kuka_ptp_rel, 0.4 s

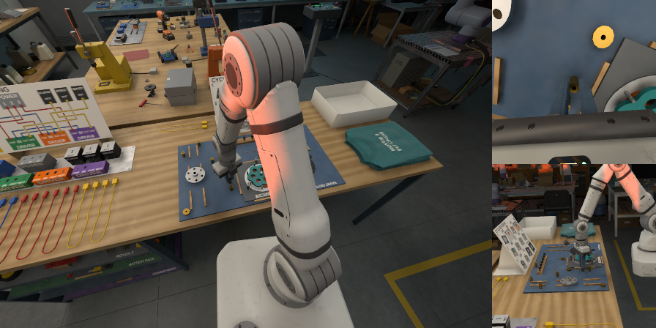R joints -23 29 126 0 25 -10, 445 165 44, 0 0 -100, 54 -84 0, 14. Torso joints 544. Base. Head -6 52. Camera -1 142 708, 61 -7 -79, -11 -99 0

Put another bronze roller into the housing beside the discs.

PTP_REL {A1 6.35, A2 -4.81, A3 -0.22, A4 0.01, A5 5.08, A6 -6.34}
GRIP(0.0)
